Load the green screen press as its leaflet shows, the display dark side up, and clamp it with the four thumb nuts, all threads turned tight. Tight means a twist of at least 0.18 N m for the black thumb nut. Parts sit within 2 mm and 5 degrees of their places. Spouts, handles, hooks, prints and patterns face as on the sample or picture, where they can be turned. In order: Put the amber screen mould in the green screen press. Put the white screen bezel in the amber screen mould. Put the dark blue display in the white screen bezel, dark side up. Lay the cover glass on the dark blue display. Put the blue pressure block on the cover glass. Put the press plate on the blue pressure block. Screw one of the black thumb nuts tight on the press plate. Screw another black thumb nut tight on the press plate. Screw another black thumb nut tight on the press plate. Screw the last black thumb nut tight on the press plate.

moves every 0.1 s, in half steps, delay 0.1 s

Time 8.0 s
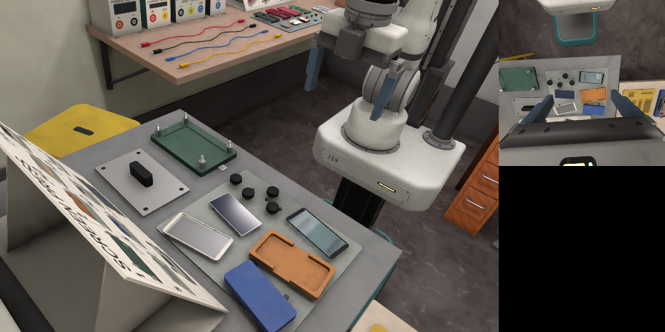C540 R542569378500600500577500436110e595493453

hold
R500504496500506500500
R497512490500512500476
R494522478500524500500
R493532466500540500500
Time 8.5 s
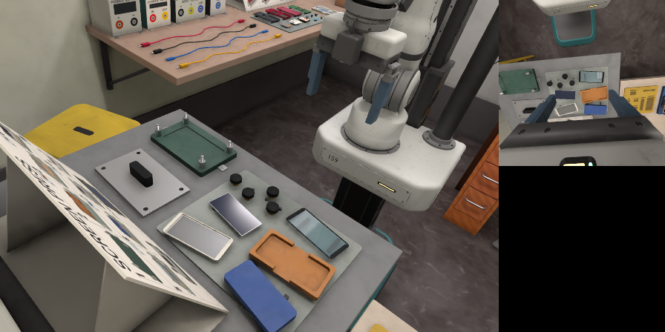C540 R542571377500600500573500431097e594493452

R490544453500556500500
R487552443500568500500
R486560435500576500500
R486564431498582500500
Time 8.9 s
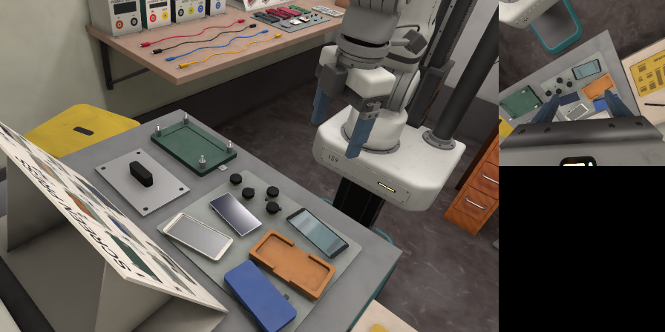C540 R540581366500600501535500406086e588494443

R484568431498584500500
R484572433500582500500
R487572439500574500500
R490572449498562502500
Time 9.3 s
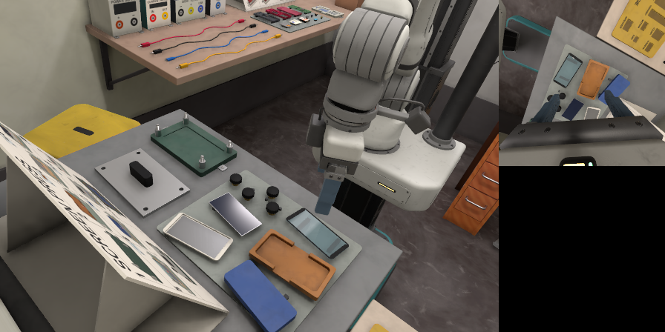C540 R537596351501600501475501403086e579498426

R493568462498548502500
R494566472498534500500
R494560480498522500500
R497554490500512500500
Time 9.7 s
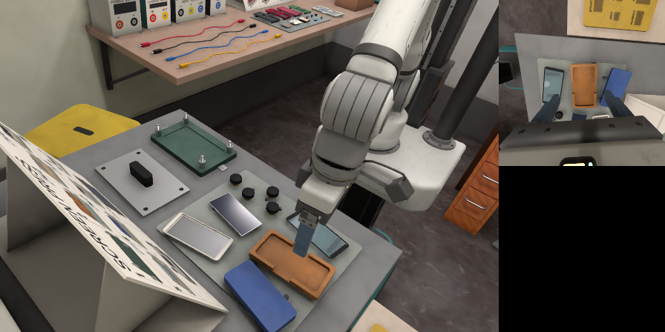C540 R535611343500600500445500417086e573504414

R500544496
R500536500498502500500
R500524502
R500512502500500500500
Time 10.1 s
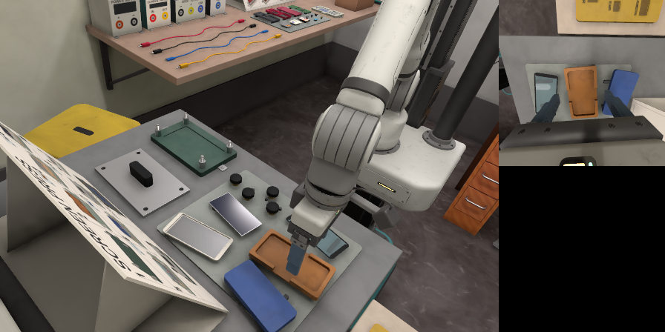C540 R535621342500600500441500419086e571508409

R500504500
hold
hold
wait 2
R504504498
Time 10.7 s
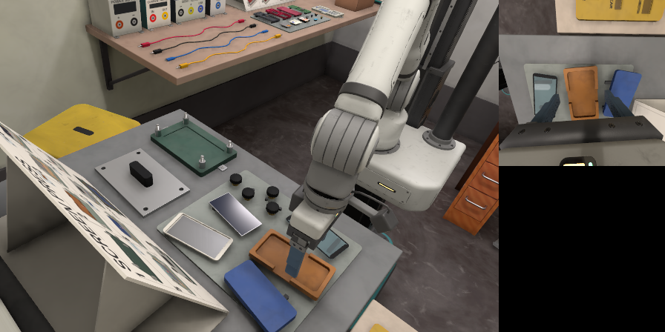C540 R535622342500600500441500419086e570508408

R507512493
R507518493
R506522495
R504524498
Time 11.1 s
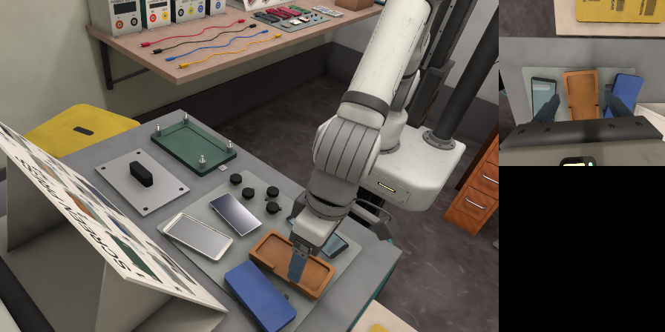C540 R536625341500600500441500419086e570509407

R502524498
R500522500
R500518500
R500512500
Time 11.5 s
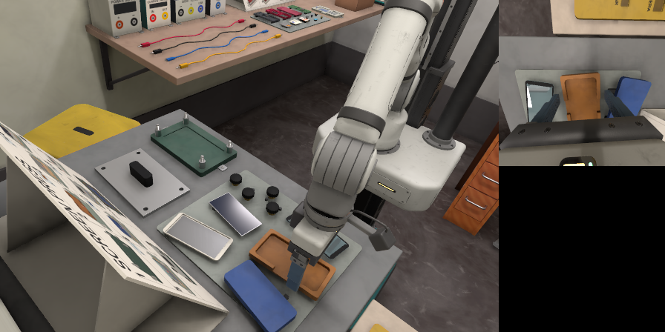C540 R536630341500600500441500419086e569511404

R500508500
hold
hold
R500500500500500500481
hold
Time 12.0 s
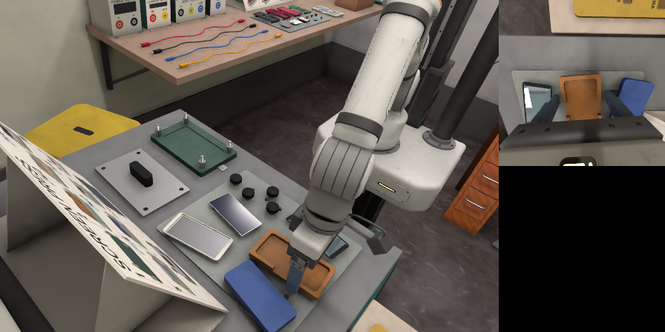C540 R536631341500600500441500419086e568512403

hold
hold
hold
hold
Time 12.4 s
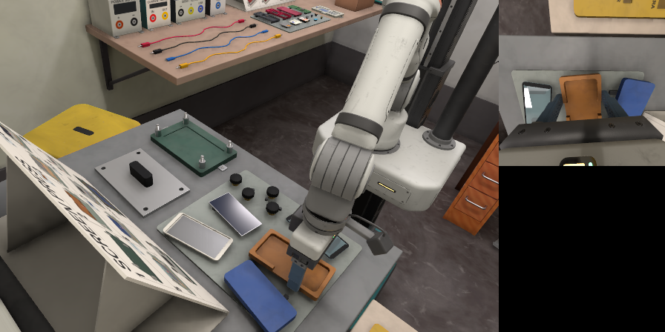C540 R536631341500600500441500419073e568512403

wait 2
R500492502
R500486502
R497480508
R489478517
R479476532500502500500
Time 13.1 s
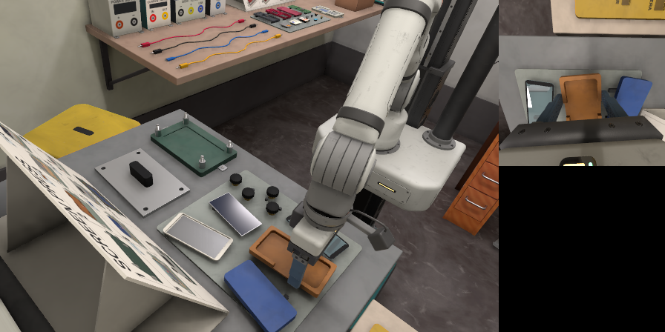C540 R536629342500600500441500419073e569511405

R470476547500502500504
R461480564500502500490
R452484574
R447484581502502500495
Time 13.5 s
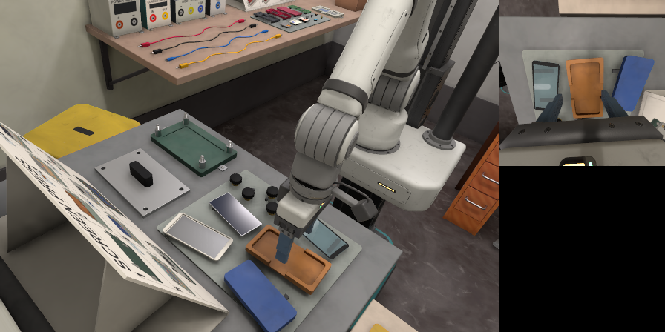C540 R530624351500600500440500420071e568507412

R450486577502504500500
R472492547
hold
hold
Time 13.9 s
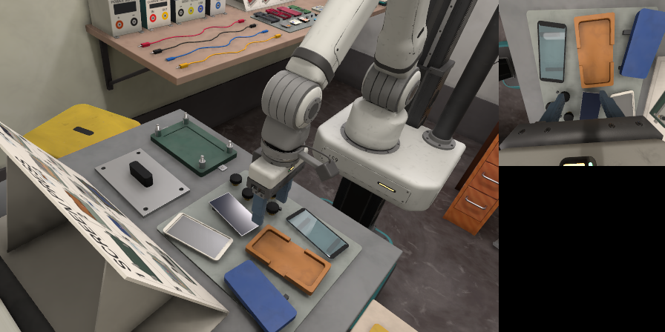C540 R520621366501600500439500421066e566504421

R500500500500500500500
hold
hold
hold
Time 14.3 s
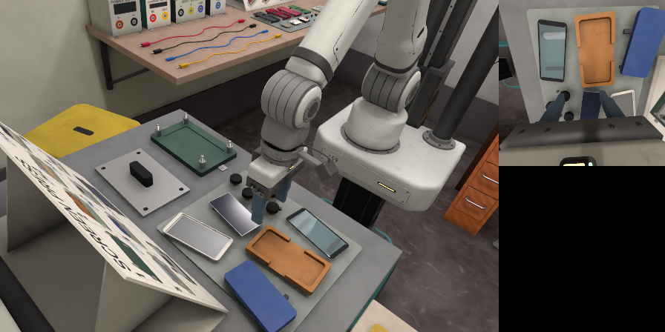C540 R520622366501600500439500421066e566504421

hold
R503500494
R509502485500500500519
R518504472
R525506460
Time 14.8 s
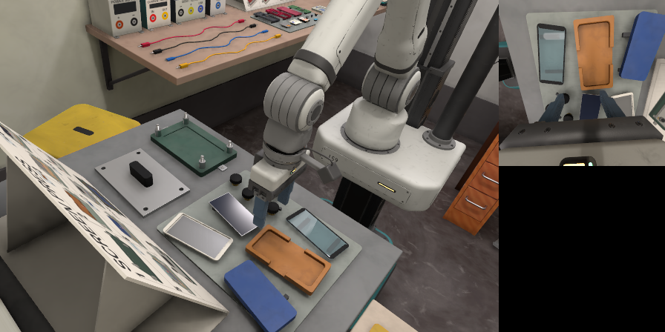C540 R521622364501600500439500421072e566504420

R530506447500498500500
R533508443
R531508445
R528508453
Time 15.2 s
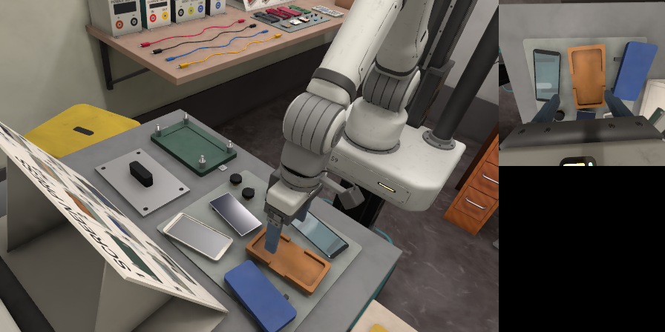C540 R528624353501600500439501420085e567506414

R521504464
R516504475
R509502485
R503502492500498502500
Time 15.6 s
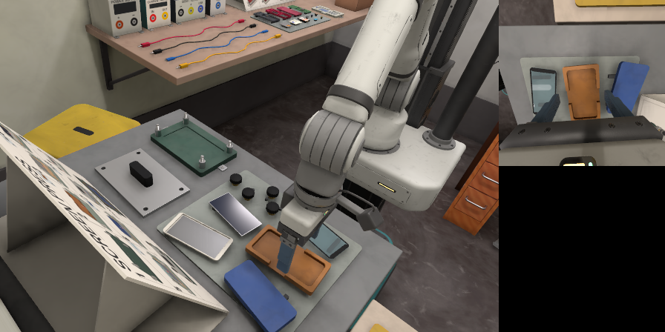C540 R533625345501600500439501420085e569508409

hold
R500500500500500500500
hold
hold
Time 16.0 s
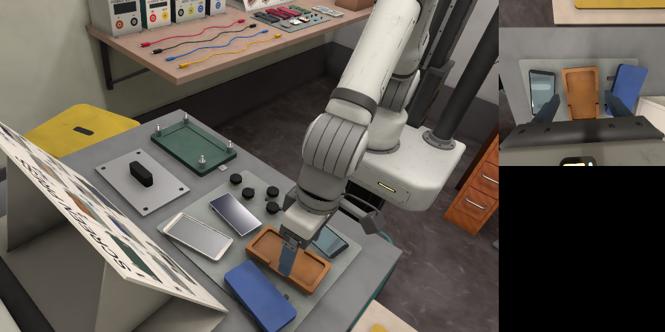C540 R533625345500600500440500420085e569509408

hold
R504504498
R508510495
R509518493
R507520493
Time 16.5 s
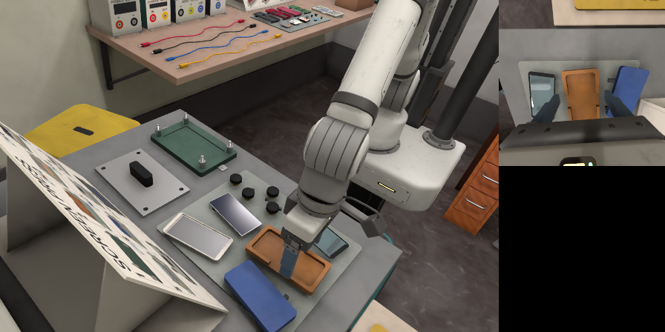C540 R534626344500600500440500420085e569509407

R506520497
R502516500
R500512500
R500508500
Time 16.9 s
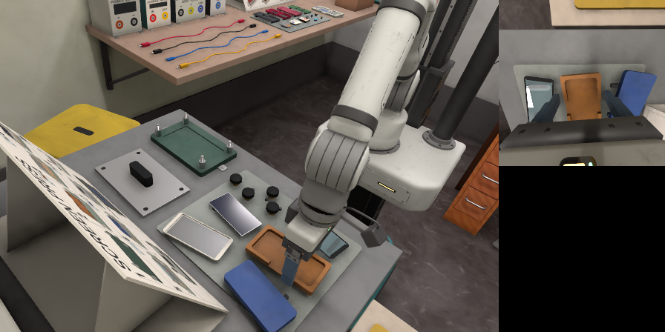C540 R535631343500600500440500420085e568511405

R500504500
hold
R500500500498500500482
hold
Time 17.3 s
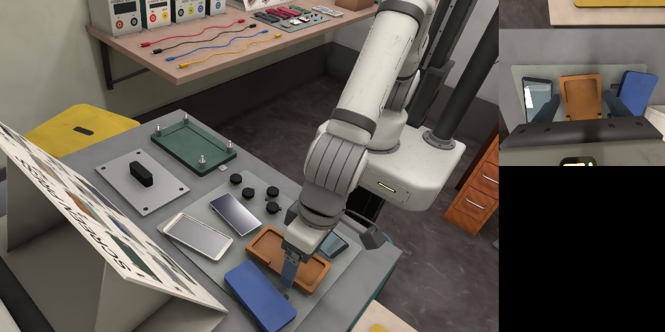C540 R535631343500600500440500420085e568511404

hold
hold
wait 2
R500492500
R500486502
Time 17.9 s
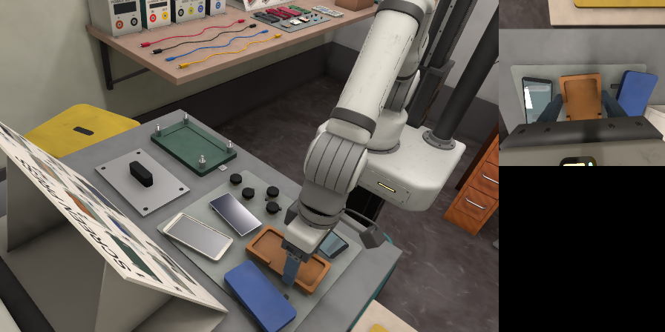C540 R535631343500600500440500420073e568511405

R495478508
R489476517
R481474530502502500500
R472476545
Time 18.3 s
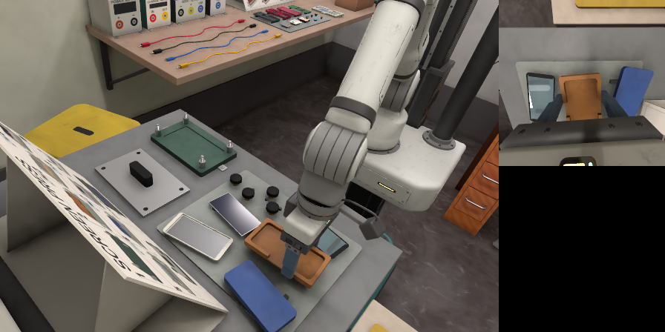C540 R533628345500600499440500420073e568509408

R461478562500502500500
R454480572
R449482579500502500500
R447486583
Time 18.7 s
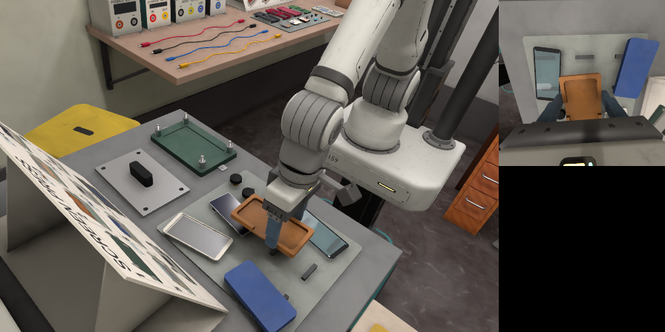C540 R525623357500600499439500421073e567505416

R447488585502502502500
R445488585502504502500
R445490585
R445492587
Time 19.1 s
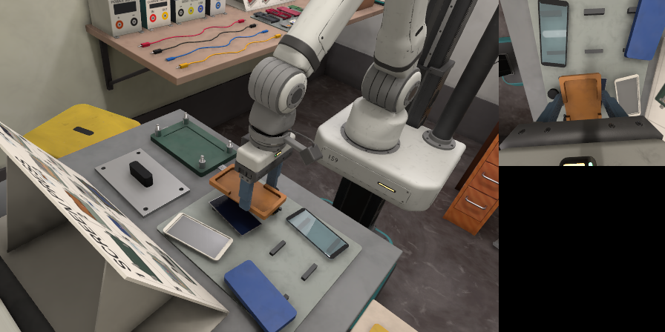C540 R513620376500600500437500422073e565502426

R445492587500502500500
R445494585502504500500
R445496585
R445496583
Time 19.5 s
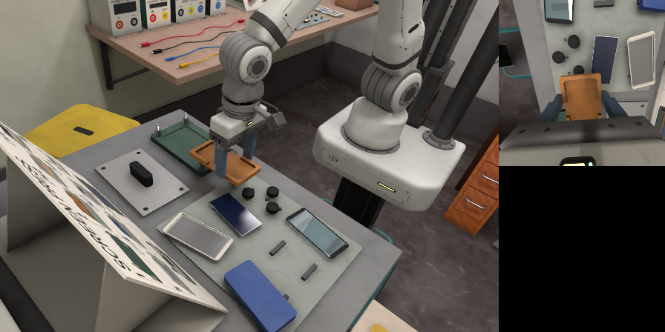C540 R501619394501600500436500424073e561501433

R447498581500502502500
R450500577
R458502566500502500500
R466504553502502500500
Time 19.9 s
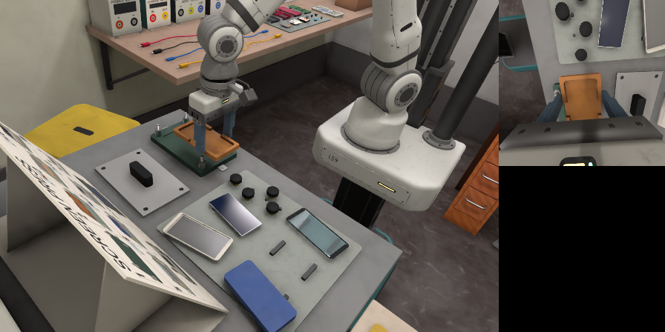C540 R489618412500600499435500424073e557502440

R475506540
R482506530
R489508517
R495510508
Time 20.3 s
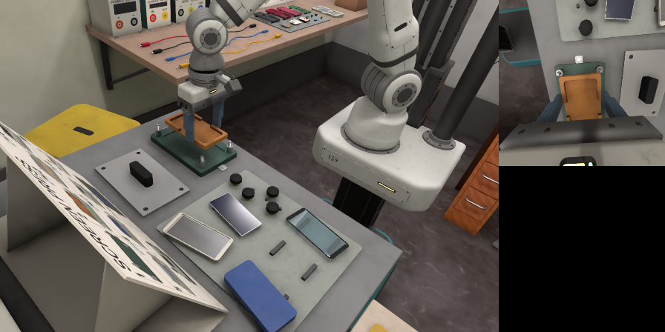C540 R483620421500600500434500425073e553503442

R498508502
hold
R500500500
hold
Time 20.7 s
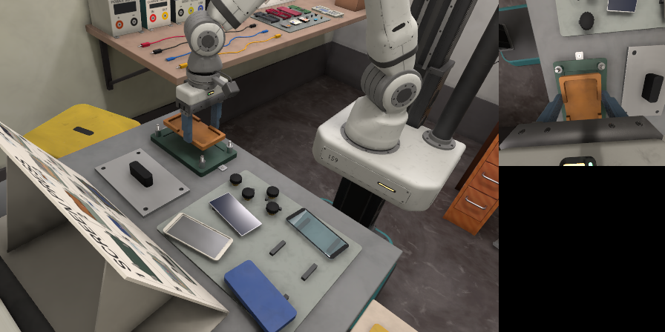C540 R482622423500600500434500425073e551504443

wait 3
R498504500500502500500
R498510502
R498518502
R500522502
R500524500
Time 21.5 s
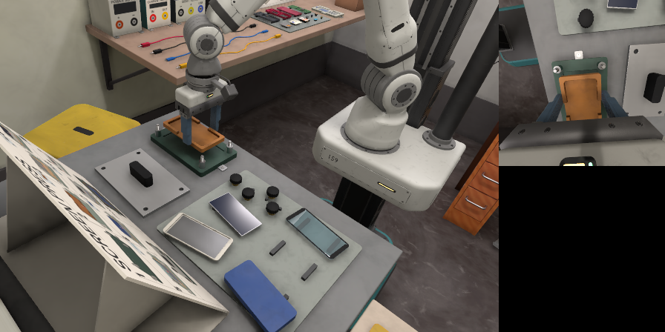C540 R482624423500600500433500425073e550505442

R500524500
R500522500
R500518500
R500512500
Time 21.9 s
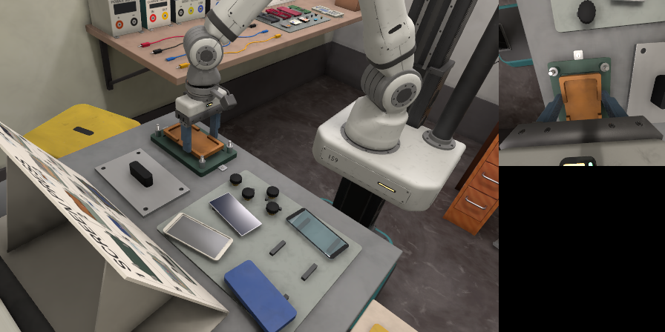C540 R482629423500600500433500425073e547507441

R500508500
R500506500
R500504500
hold
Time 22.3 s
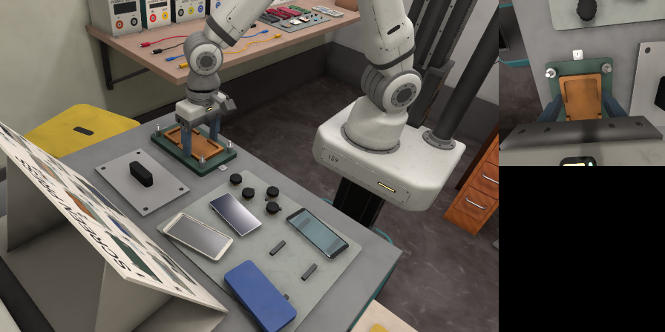C540 R482632423500600500433500425073e545507441

R500502500500500500500
hold
hold
R500500500500500500510
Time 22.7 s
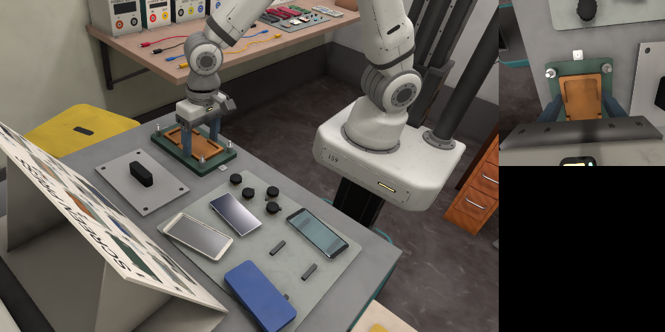C540 R482632423500600500433500426073e545507441

R500498500500500500509
hold
R500496500
R500492500
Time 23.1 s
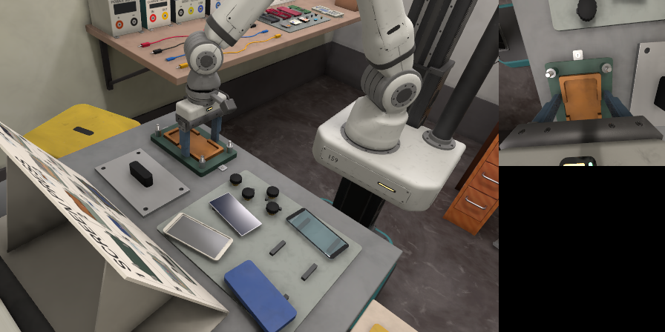C540 R482631423500600499433500426082e546507441

R500490500
R500486500
R500482500
R501478492
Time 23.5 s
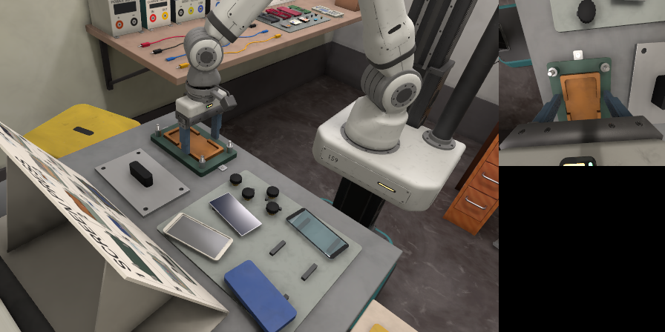C540 R482629423500600500433500425082e547507442

R502476482500498500487
R503476466500496500500
R504476451500496500500
R504478435500494500500
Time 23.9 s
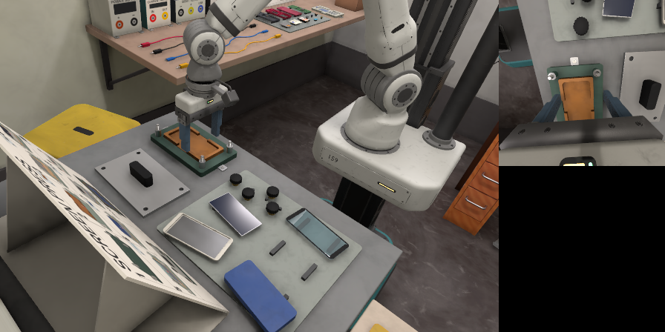C540 R483624417500600500435500424077e550505441

R505482423500492500500
R507490415500492500500
R506496411500492500500
R508500409500490500500
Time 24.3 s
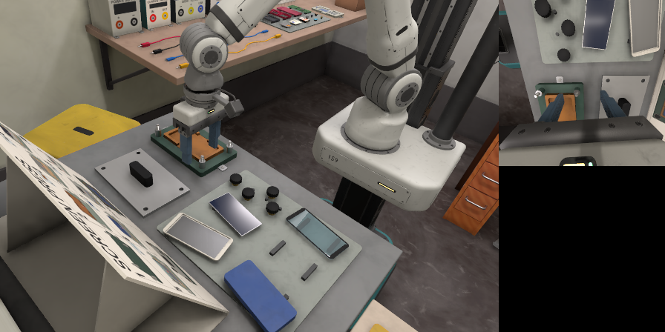C540 R484621400500600500439500421069e551506434

R508504409498490500500
R508508409498492500500
R506510409500492500500
R506512411500490500500
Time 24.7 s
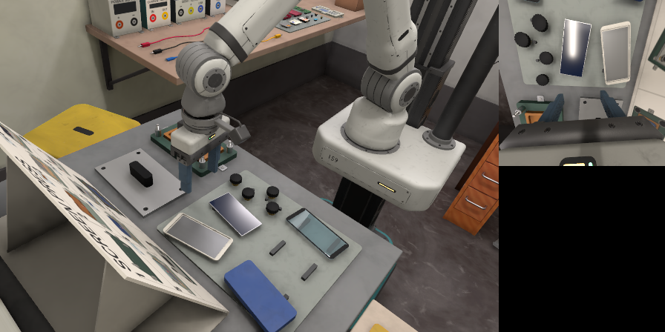C540 R486622380500600500445500417069e549509425

R507512417498490500500
R506512429498494500500
R505512441500496500500
R504512455500496500500
